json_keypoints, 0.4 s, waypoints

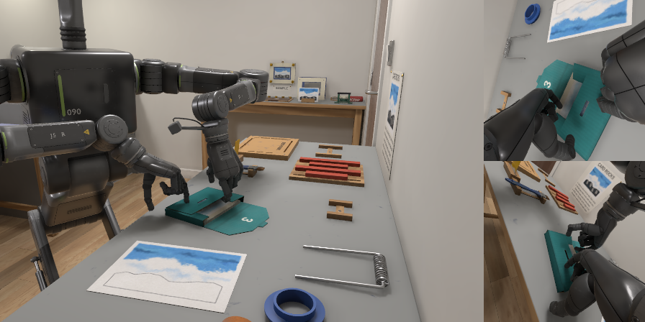R 376 78 830, 10 7 -99, 38 92 10, 50, tips 15 3 124, 15 91 126, 6 44 75, -10 40 66, -21 39 59. L 413 202 840, -40 17 -90, -90 11 42, 37, tips 15 -11 113, 15 -83 114, 6 -44 74, -9 -40 66, -22 -39 59. Base. Camera 1109 -301 1177, -73 62 -29, 64 77 0
{"right": {"points": [364.3, 69.4, 949.2, 363.0, 46.1, 826.4, 389.4, 110.0, 833.7], "thumb": [14.6, 2.6, 124.2], "index": [14.9, 90.9, 125.7], "middle": [6.2, 43.5, 74.7], "ring": [-9.8, 40.2, 65.8], "little": [-21.0, 39.4, 59.3]}, "left": {"points": [461.6, 181.5, 947.6, 387.6, 205.2, 851.8, 439.0, 199.0, 827.6], "thumb": [14.8, -11.1, 113.1], "index": [14.5, -82.7, 114.4], "middle": [6.3, -43.7, 73.8], "ring": [-9.5, -40.4, 65.7], "little": [-21.6, -39.1, 59.4]}, "base": [0.0, 0.0, 0.000]}

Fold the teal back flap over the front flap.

{"right": {"points": [367.7, 71.1, 937.4, 366.7, 49.9, 816.1, 387.6, 100.4, 819.5], "thumb": [15.2, 3.0, 124.1], "index": [17.9, 83.0, 125.9], "middle": [6.2, 43.6, 75.0], "ring": [-9.8, 39.5, 65.7], "little": [-20.7, 39.4, 59.3]}, "left": {"points": [544.5, 176.5, 959.4, 470.3, 200.2, 863.7, 522.2, 193.9, 839.3], "thumb": [15.1, -10.8, 113.7], "index": [15.2, -82.8, 114.9], "middle": [6.3, -43.3, 74.1], "ring": [-9.5, -40.3, 65.4], "little": [-21.4, -39.1, 59.4]}, "base": [0.0, -0.1, 0.000]}
